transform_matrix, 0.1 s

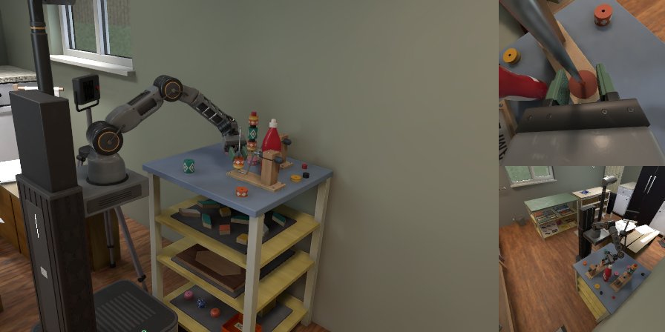R 510 -296 995, -39 -76 -52, -89 46 1, 45. Base. Camera -695 -1289 1527, 74 58 -35, 63 -78 6
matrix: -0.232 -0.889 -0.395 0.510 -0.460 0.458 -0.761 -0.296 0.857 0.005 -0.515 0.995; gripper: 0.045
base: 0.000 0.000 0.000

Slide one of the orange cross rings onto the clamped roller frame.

gripper: 0.060
